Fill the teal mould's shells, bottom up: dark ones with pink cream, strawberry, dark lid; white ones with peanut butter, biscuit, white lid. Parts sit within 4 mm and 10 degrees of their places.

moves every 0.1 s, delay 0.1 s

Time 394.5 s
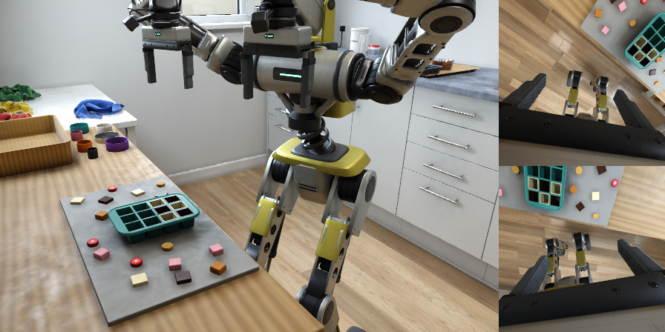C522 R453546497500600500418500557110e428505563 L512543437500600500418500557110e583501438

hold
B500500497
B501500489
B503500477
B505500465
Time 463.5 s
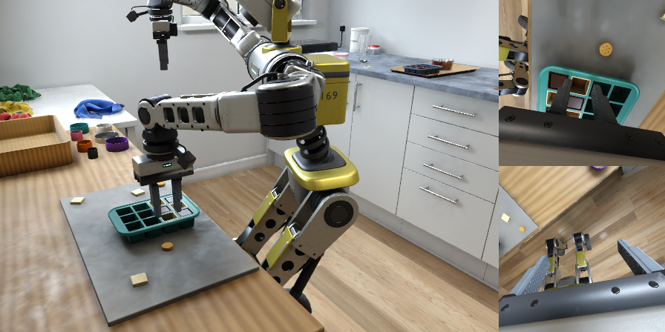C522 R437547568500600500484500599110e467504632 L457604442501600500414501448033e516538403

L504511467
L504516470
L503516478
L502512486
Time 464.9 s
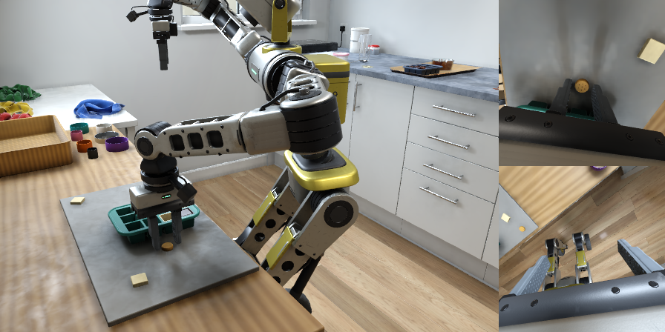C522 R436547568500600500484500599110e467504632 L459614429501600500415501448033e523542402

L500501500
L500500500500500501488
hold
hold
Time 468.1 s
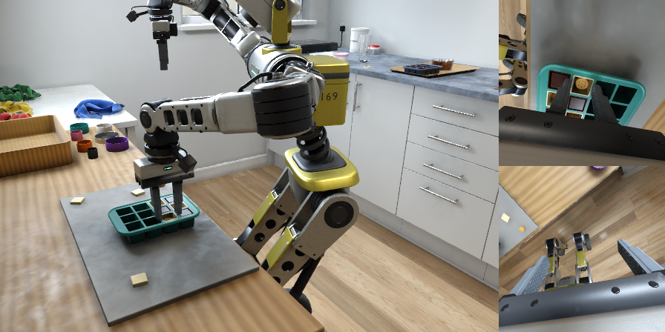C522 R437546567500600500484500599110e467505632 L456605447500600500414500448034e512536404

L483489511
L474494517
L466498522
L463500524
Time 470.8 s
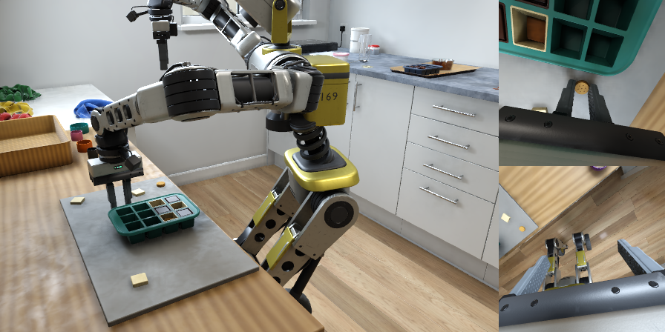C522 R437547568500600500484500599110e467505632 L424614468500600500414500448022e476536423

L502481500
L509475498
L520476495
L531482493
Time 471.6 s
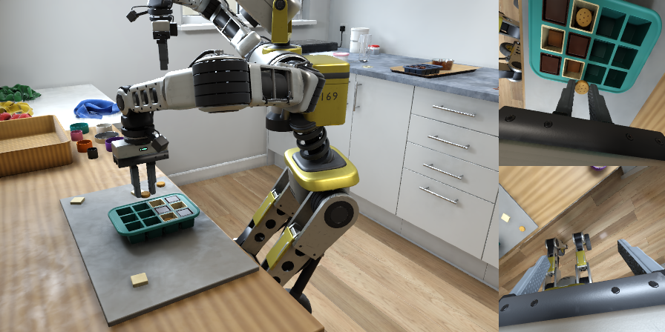C522 R437547568500600500484500599110e467505632 L443603463500600500414500448022e491530412

L514503497
L506502499
hold
hold
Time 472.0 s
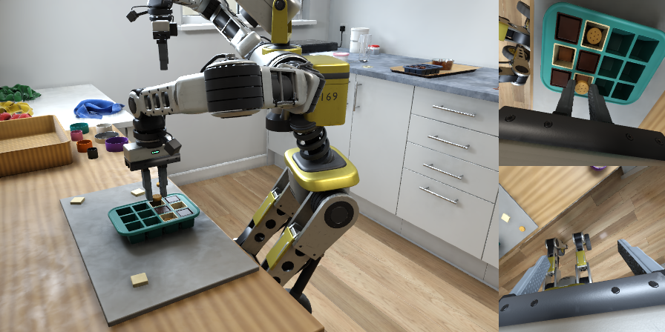C522 R436547568500600500484500599110e467505632 L447604463500600500415500448022e494531411

L500500500
hold
L500504500
L500507500
L500507500
L500505500500500500511
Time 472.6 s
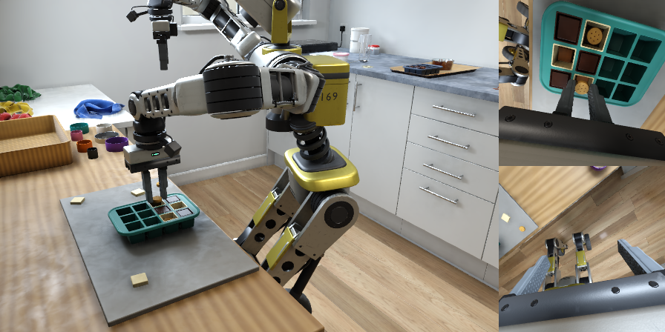C522 R437547567500600500484500599110e467505632 L447606462500600500414500448022e493532411

hold
hold
hold
L500499501
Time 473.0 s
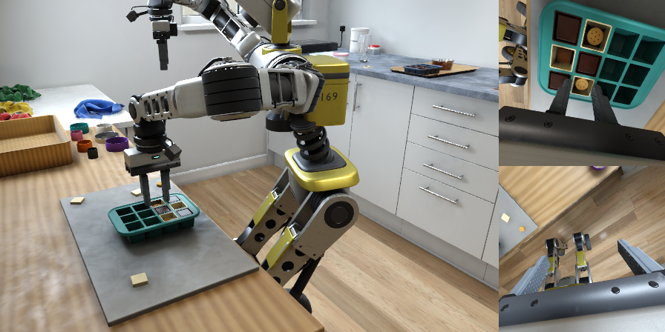C522 R437547568500600500484500599110e467505632 L447607462500600500415500448033e493532411

L499493504
L498488510
L496489522
L494493533
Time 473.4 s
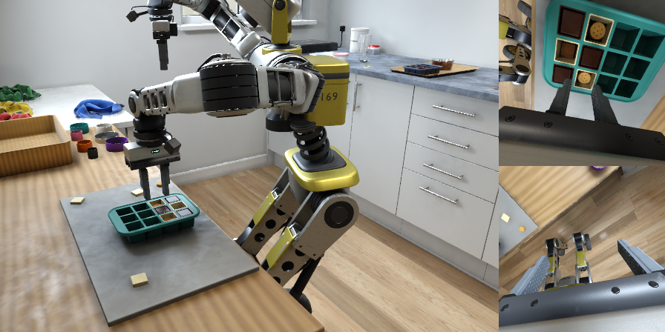C522 R437546567500600500484500599110e467505632 L446603469500600500414500448033e490530413

L493497543e466490526
L492500548
L491504549
L491508548
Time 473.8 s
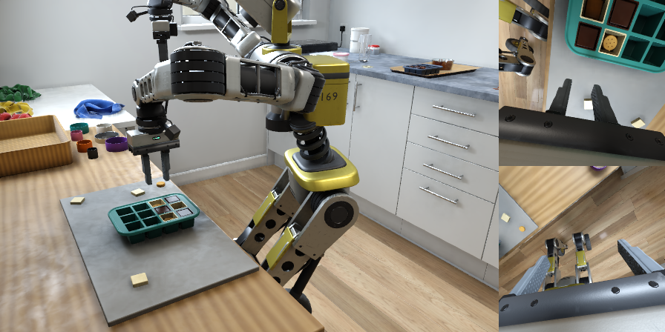C522 R437547568500600500484500599110e467505632 L443603487501600500414500448033e475527426

L493513543
L494516537
L496516525
L497513514
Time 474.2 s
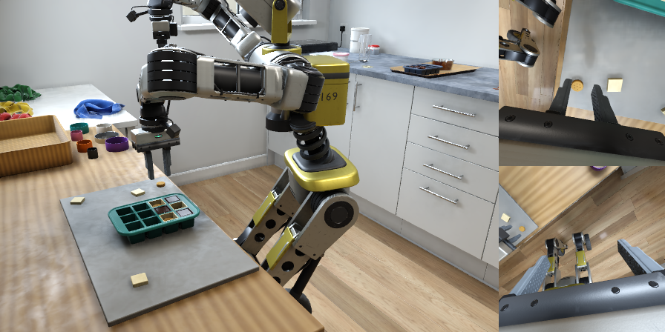C522 R436547568500600500484500599110e467505632 L440609502501600500414500448033e465531439

L498507506
hold
L500500500
hold
L500501500
L501506500
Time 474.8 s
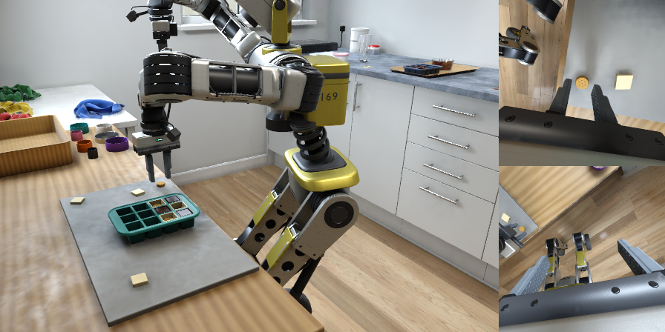C522 R437547568500600500484500599110e467505632 L440611504500600500415500448033e463532440

L501511499
L501510499
hold
L500501500
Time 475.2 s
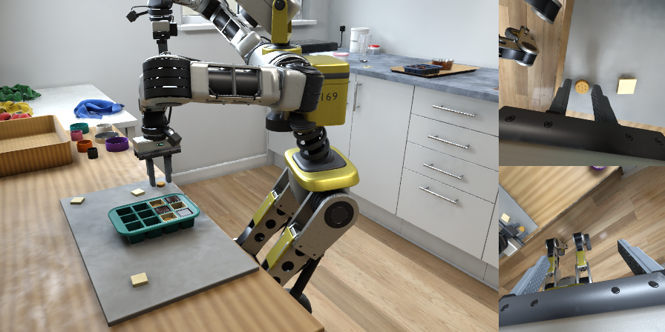C522 R436547567500600500484500599110e467505632 L440614504501600500414500448033e463534440

L500500500500500500487
hold
hold
hold
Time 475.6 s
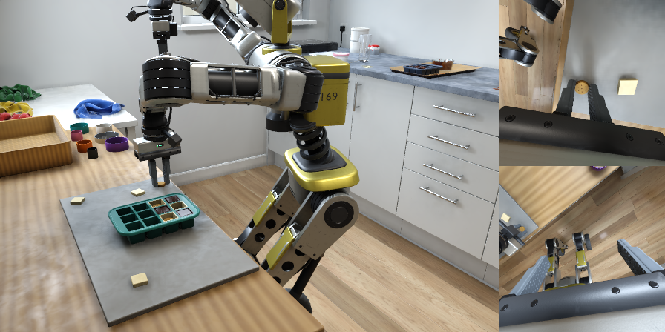C522 R437547568500600500484500599110e467505632 L440614504501600500414500448022e463534440

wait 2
L500491500e501491501
L500481498
L504476490
L510477479
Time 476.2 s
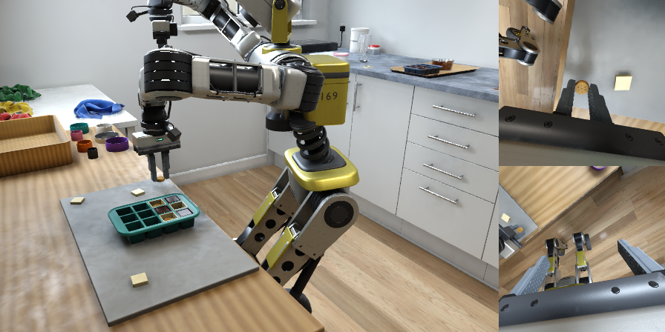C522 R436547568500600500484500599110e467505632 L441608502500600500414500448022e465529438

L515481467
L519488458
L520495454
L521498454
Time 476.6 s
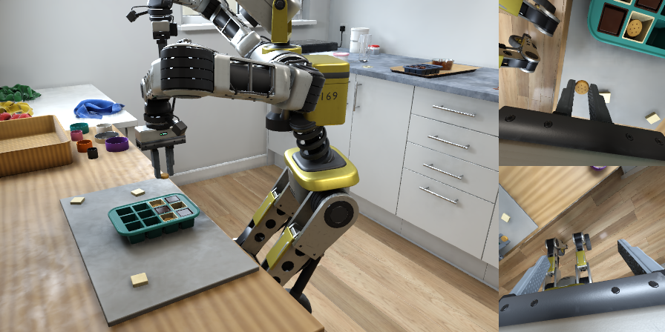C522 R437547567500600500484500599110e467505632 L448602486500600500415500448022e478527423

L521500453
L520502454e546506470
L518503460
L515504467
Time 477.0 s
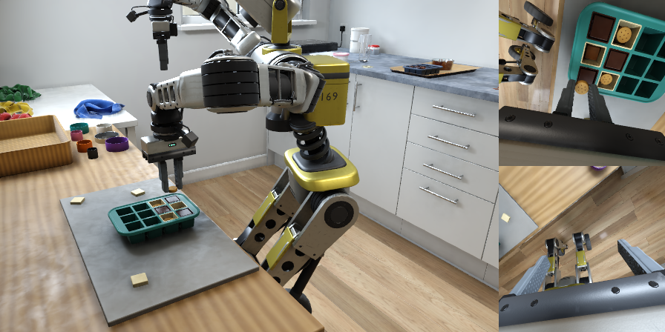C522 R437547567500600500484500599110e467505632 L456603467500600500414500448022e497531409

L510503476
L506503486
L503502494
hold
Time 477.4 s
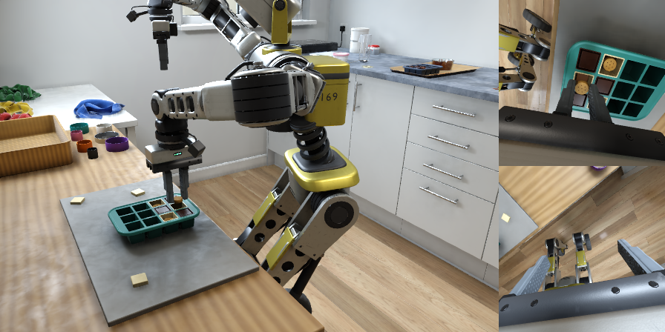C522 R437546568500600500484500599110e467505632 L460604460500600500414500448022e505533406

hold
hold
L499503500
L499506499
L500506499
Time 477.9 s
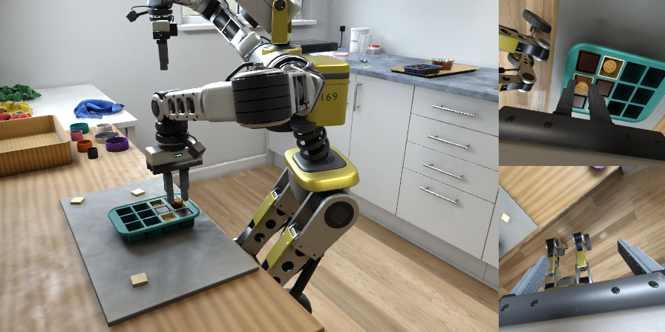C522 R437547568500600500484500599110e467505632 L459605459501600500414500448022e505534406

L500505500500500500514
hold
L500501500
hold
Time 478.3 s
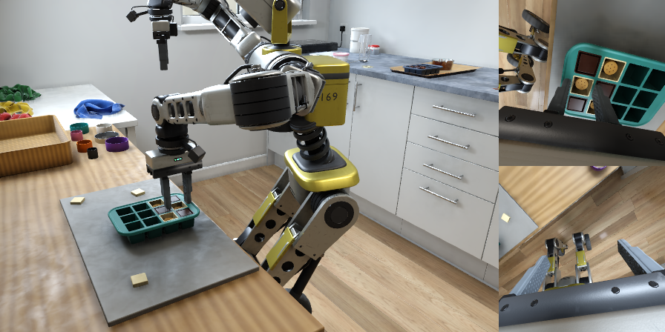C522 R437547568500600500484500599110e467505632 L459607459501600500415500448036e504534406

L500498500
L497493503500498500500
L492488508500497500500
L483489517500495500500
L474493526500494500500e463486518
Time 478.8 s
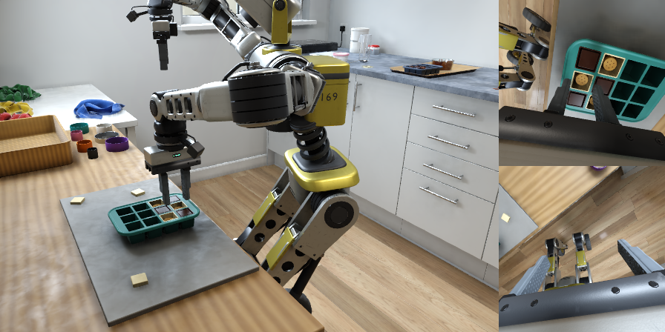C522 R437546567500600500484500599110e467505632 L457603462501600500416500446036e500532408

L467498533500493500500e454487526
L463500536500493500500e453490531
L462504538500493500500
L463507538500494501500
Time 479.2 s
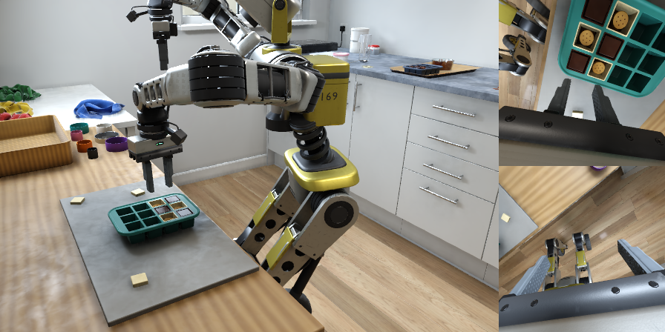C522 R436547568500600500484500599110e467505632 L443602476501600500422501437036e480528421

L467513533500494501500
L472517527500493501500
L480516519501494500500
L488513511501496500500
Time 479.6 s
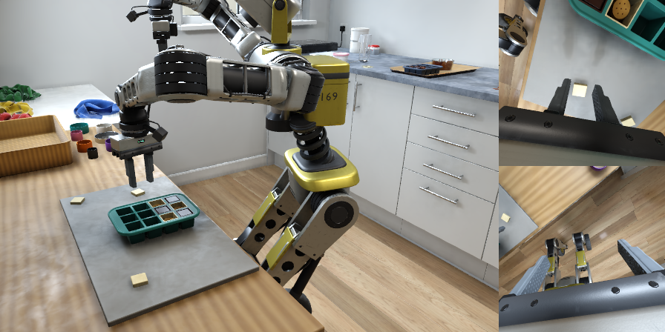C522 R436547568500600500484500599110e467505632 L430608489501600499429500430036e468531434

L495507504500498501500
hold
hold
hold
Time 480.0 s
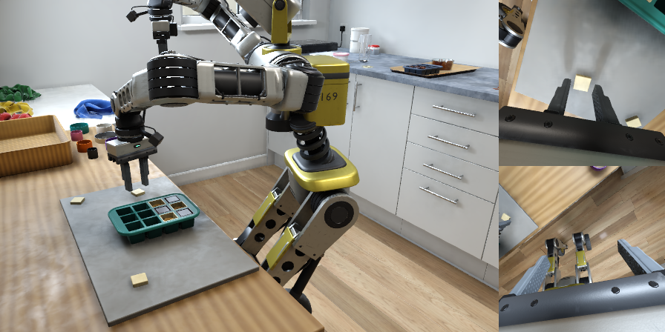C522 R437546568500600500484500599110e467505632 L428611491500600500430500428036e466532435

L500506500
L500512500
L500511499
L500505499
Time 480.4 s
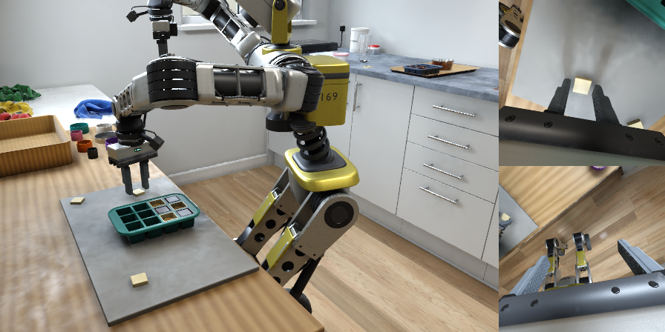C522 R436547568500600500484500599110e467505632 L428614491500600500430500428036e466534435

L500501500
hold
L500500500500500500487
hold
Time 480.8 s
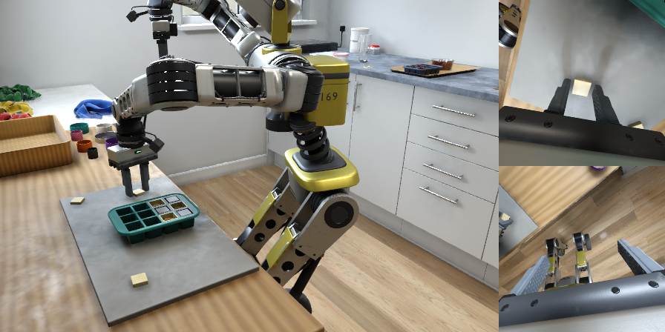C522 R437547568500600500484500599110e467505632 L428614491500600500430500428026e466534435

hold
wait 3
L500491500500501500500
L501481499500502500500
L506475492500504500500
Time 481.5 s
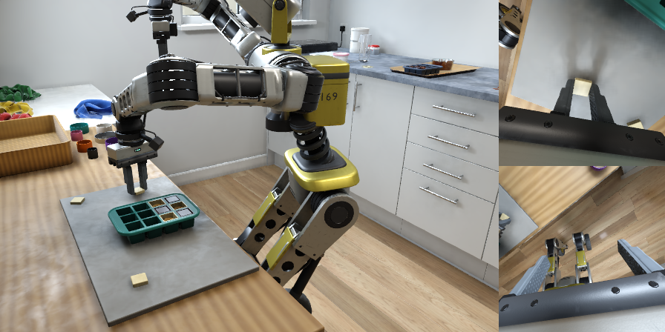C522 R436547568500600500484500599110e467505632 L428609491500600500429500430026e467532435

L512476483500505500500
L518482472500506500500e524488475
L523488465500507500500
L526495462500508499500
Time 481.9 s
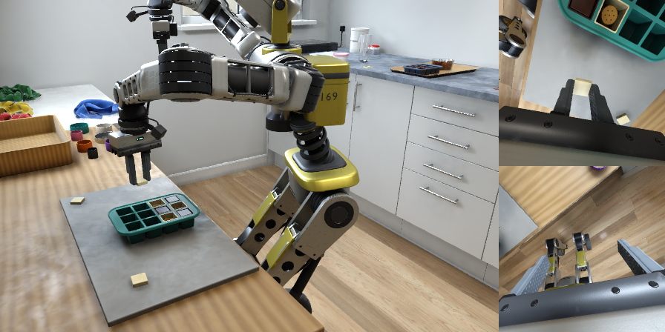C522 R436547568500600500484500599110e467505632 L435603480500600500423500436026e477528424

L526500462500508499500
L523503466500508500500
L519504472500507500500
L513503480499506499500
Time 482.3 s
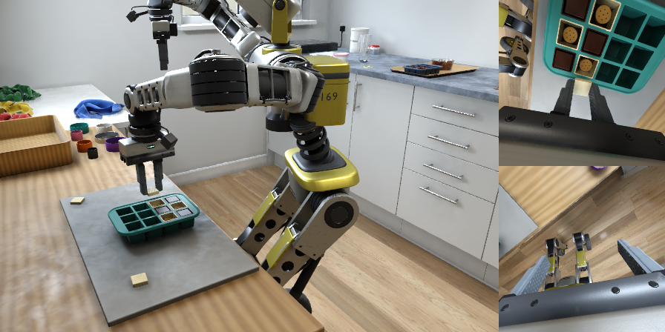C522 R437546567500600500484500599110e467505632 L446603464500600500416500446026e491531413

L507503488499504499500
L503502495500502500500
L501501499500501500500
hold
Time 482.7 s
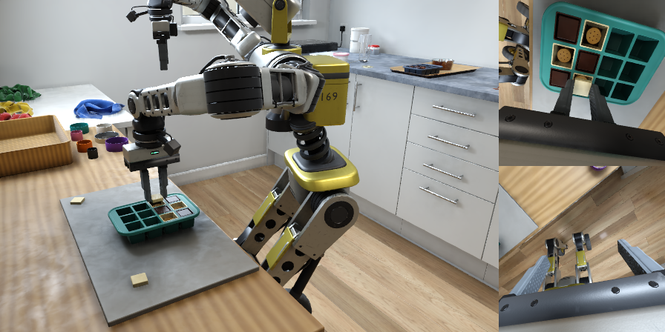C522 R437547567500600500484500599110e467505632 L447604462500600500414500448026e494532411

hold
L500503500
L500506500
L500506500
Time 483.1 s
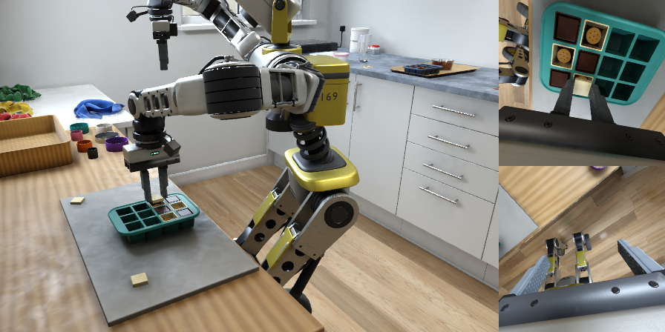C522 R437547567500600500484500599110e467505632 L447605462500600500414500449026e493532411

L500505500500500500510
hold
L500500501500501500500
L496493502500503500500
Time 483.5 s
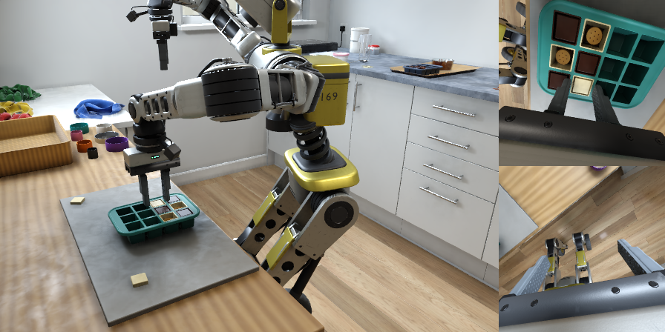C522 R437547567500600500484500599110e467505632 L447606463500600500414500449036e493532411

L490488503500506500500e494491505
L478489507500509500500
L465493511500511500500
L456498514500512500500
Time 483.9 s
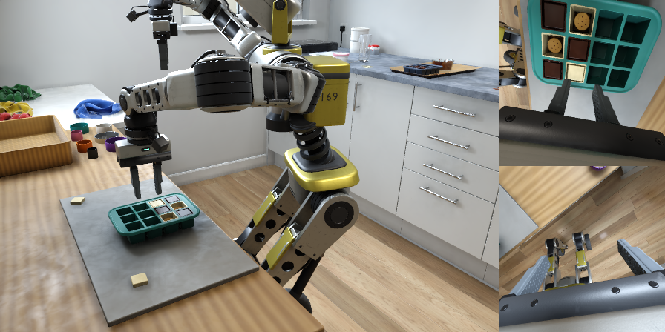C522 R437546568500600500484500599110e467505632 L438602465500600499408500460036e486530416

L451500515500512500500
L449500516500512500500
L448500516500512501500
L448504516500512501500
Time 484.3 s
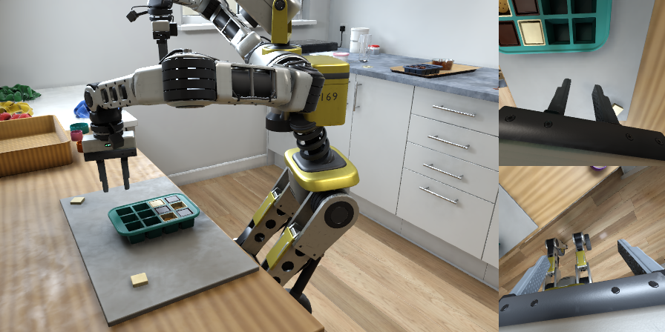C522 R437546568500600500484500599110e467505632 L414602473501600499402501479036e471532429

L449508515500512501500
L455513514500512501500
L462517512500512501500
L474516508500510501500
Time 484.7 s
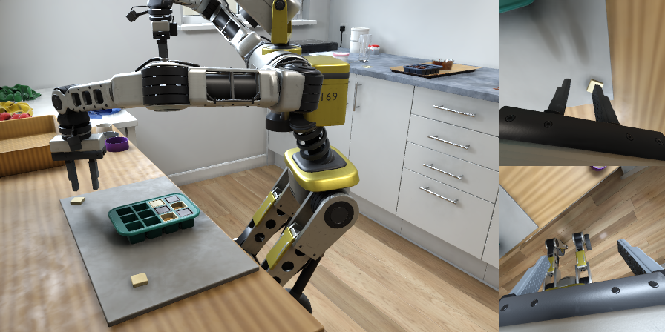C522 R437547568500600500484500599110e467505632 L398607479501600500400501494036e460539446

L484513504500507501500
L492507501500504501500
hold
hold
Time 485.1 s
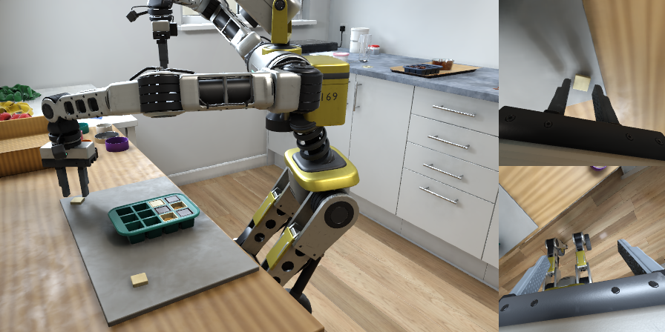C522 R437547568500600500484500599110e467505632 L393611480500600500400500501036e458542450

hold
L501507499
L501512499
L501511500
L500505500
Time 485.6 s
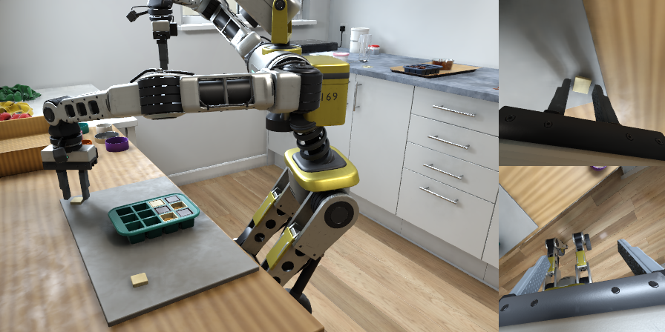C522 R436547567500600500484500599110e467505632 L394614480500600500400500501036e458544450

hold
hold
L500500500500500500488
hold
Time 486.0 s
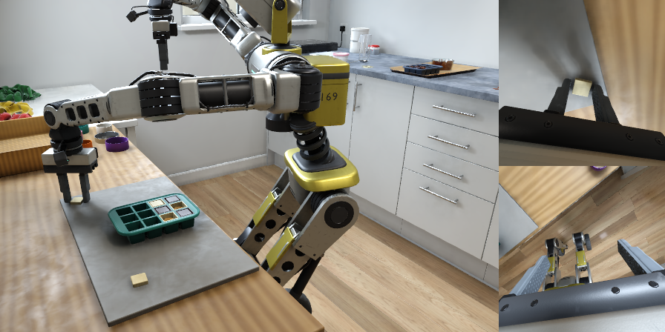C522 R437547568500600500484500599110e467505632 L394615480500600500400500501036e458544450

hold
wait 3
L500491500500499500500
L502481500500497500500e500487498
L511475497500495500500e506480487
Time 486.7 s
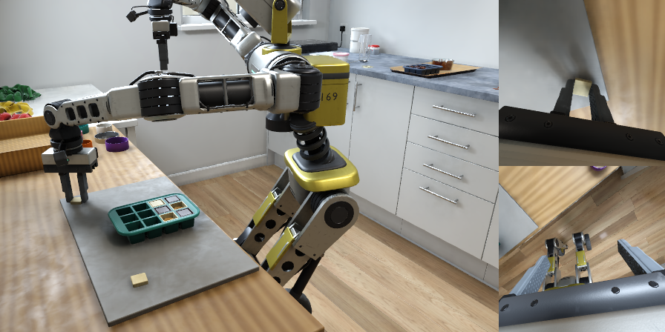C522 R436547567500600500484500599110e467505632 L394612480500600500400500500026e458541450

L522476493500493500500
L534481489500491500500
L543487487500491499500
L547494485500491499500
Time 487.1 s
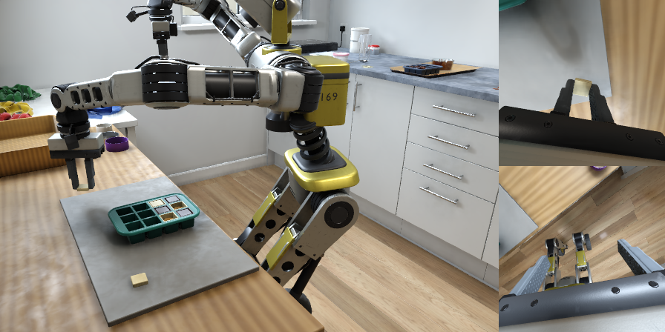C522 R437547568500600500484500599110e467505632 L404603476500600499401499489026e466533436

L548498485500490499500
L549500485500490500500
L549500486500490500500e532494470
L548501486500490499500e534494472
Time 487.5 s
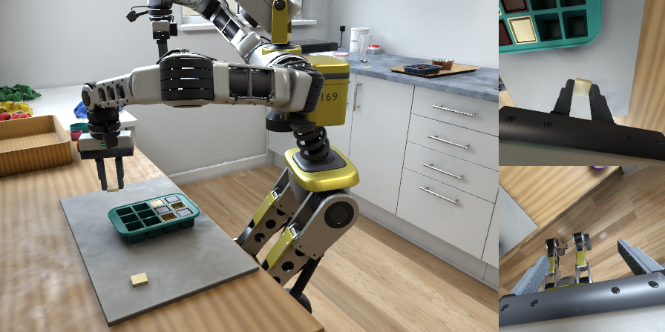C522 R437546567500600500484500599110e467505632 L428602469499600499404499474026e479530421

L548501485500490499500
L548501485500490499500
L547501486500490499500
L542503487500491499500
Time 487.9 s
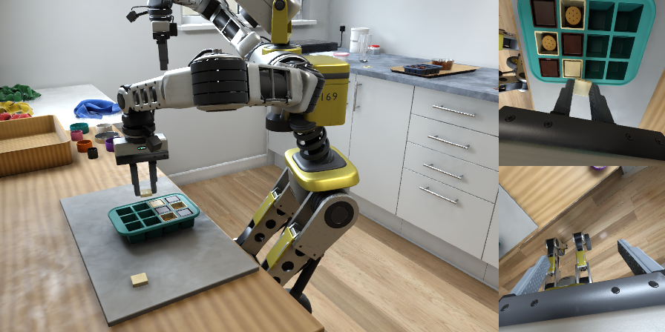C522 R437547567500600500484500599110e467505632 L445602464500600500408500461026e495531411

L535504489500491500500
L524504493500492500500
L515503496500494499500
L507501498500497499500
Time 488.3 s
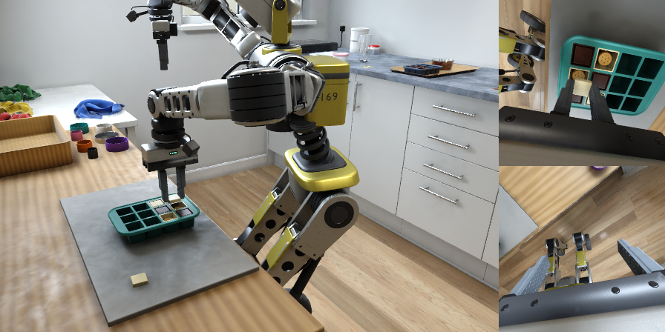C522 R437546567500600500484500599110e467505632 L458604460500600500413500450026e505534406

hold
hold
hold
L499504500
L499508500
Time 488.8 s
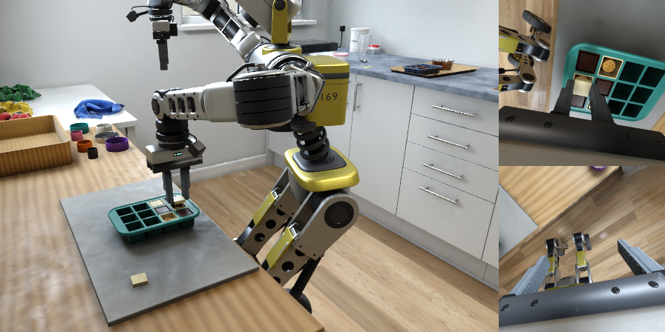C522 R437547568500600500484500599110e467505632 L459604459500600500414500449026e505534406

L500508500500499500500
L500505500500499500510
hold
hold
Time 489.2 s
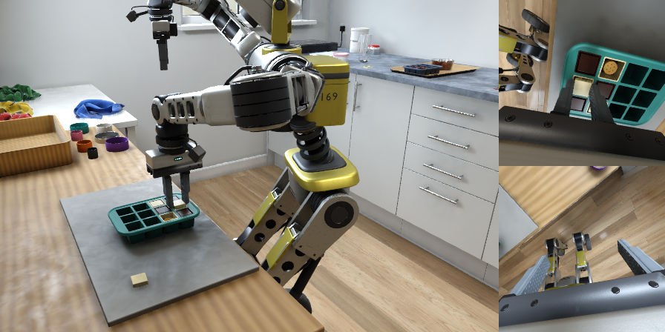C522 R437546568500600500484500599110e467505632 L459607459500600500415500448037e505535406

hold
L500499499
L500493495500501500500
L498488489500502500500
L496489476500502500500e517499496
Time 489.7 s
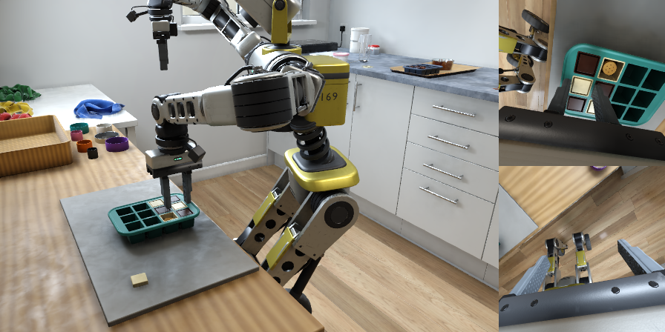C522 R436547568500600500484500599110e467505632 L459605458500600500414500449036e507535405

L495494464500502500500
L494498453500502500500
L492499448500502500500
L492500445500502500500
